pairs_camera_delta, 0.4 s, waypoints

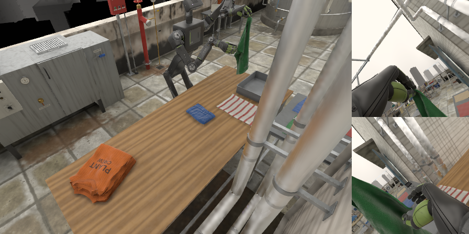R 516 -605 1673, 99 16 3, -8 62 -78, 42, tips 15 19 124, 21 76 125, 4 77 125, -13 77 122, -28 78 109. L 585 -806 1545, 76 65 -7, -34 49 81, 0, tips 14 -39 125, 22 -50 126, 4 -53 126, -12 -47 122, -28 -49 109. Base. Camera 1113, -4 -73 -68

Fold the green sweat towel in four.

R: position x=+10 y=+2 z=+1 grip=+1 thumb thumb_x=+0 thumb_y=-2 thumb_z=+0 index index_x=+0 index_y=+0 index_z=+0 middle middle_x=+0 middle_y=-1 middle_z=+0 ring ring_x=+0 ring_y=+0 ring_z=+0 little little_x=+0 little_y=+0 little_z=+0 | L: position x=+0 y=+0 z=+0 thumb thumb_x=+5 thumb_y=-35 thumb_z=-17 index index_x=-4 index_y=+19 index_z=-9 middle middle_x=+1 middle_y=+12 middle_z=-6 ring ring_x=+0 ring_y=-1 ring_z=+0 little little_x=+0 little_y=-1 little_z=+0 | base forward=+0 left=+0 turn_left=+0.0
